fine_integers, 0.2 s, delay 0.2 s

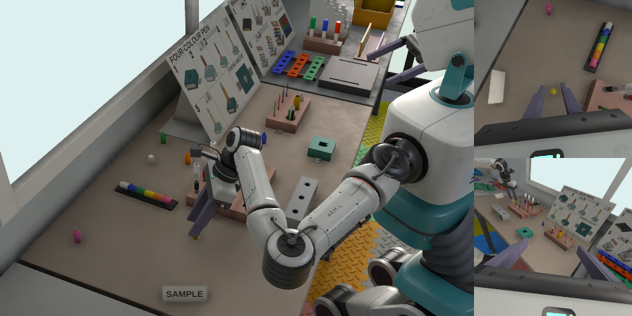R 440 -246 184, 39 83 -40, 92 -39 10, 128. L 329 527 46, 21 37 -90, 87 -49 0, 40. Base. Camera -415 1012 930, 61 -50 -61, -61 -79 4
43994,-24621,18385,-18364,-13091,-12918,12800,32858,52658,4615,-24765,-14441,-5551,4000,0,0,0

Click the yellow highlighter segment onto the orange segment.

43996,-24624,18382,-18357,-13096,-12914,12800,32823,52625,4612,-24771,-14452,-5551,0,3,4,3
